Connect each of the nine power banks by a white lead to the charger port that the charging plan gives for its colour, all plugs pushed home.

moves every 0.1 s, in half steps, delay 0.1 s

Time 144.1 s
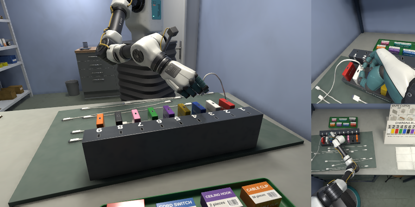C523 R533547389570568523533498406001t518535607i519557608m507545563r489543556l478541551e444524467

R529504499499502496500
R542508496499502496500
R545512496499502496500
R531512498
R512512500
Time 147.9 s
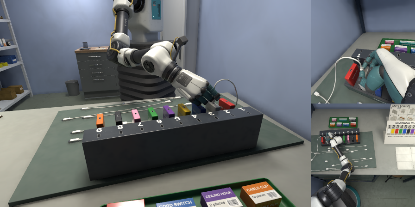C523 R542553388572566521532496405001t519535607i519557608m507545563r489543556l478541551e456527469

R499492504
R499488504
R502488502
hold
hold
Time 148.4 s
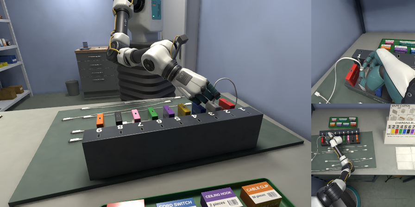C523 R542552388572566522532496405001t518535607i519557608m507545563r489543556l478541551e455527469

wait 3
R499498504
R499500504
R499500504
R500500502
R500500502
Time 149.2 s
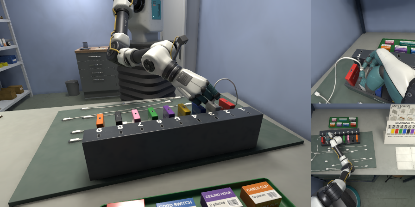C523 R542553388572566521532496405001t518535607i519557608m507545563r489543556l478541551e455527469

R499500504
hold
R499498504
hold
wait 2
R501500504
